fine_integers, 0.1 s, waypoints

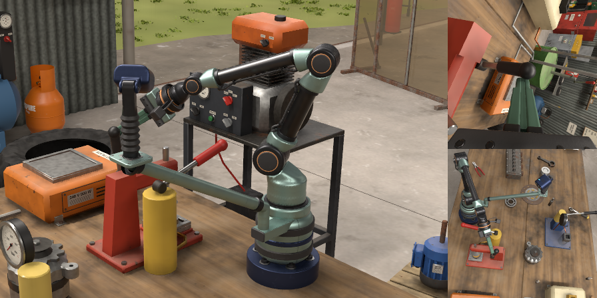R 363 203 314, 71 40 -58, 50 30 81, 0. Camera -1040 1214 924, 67 -65 -36, -69 -72 2
36301,20253,31423,12210,21135,10783,0

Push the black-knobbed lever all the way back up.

36090,22218,31607,11913,21388,11040,1
